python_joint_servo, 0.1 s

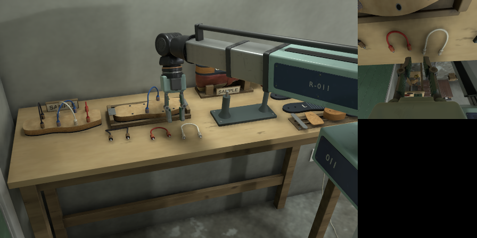R joints 63 80 98 137 11 -100 29, 365 -521 68, 2 39 -92, -100 3 0, 29. Torso joints 704. Camera 622 396 713, -23 -79 -57, -96 27 2
arm.servo_j([1.099, 1.402, 0.098, 0.137, 0.196, -1.751, 0.503])
arm.gripper.move(0.029)
torso.move(0.704)

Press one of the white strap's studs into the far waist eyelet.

arm.servo_j([1.149, 1.361, 0.103, 0.142, 0.296, -1.853, 0.556])
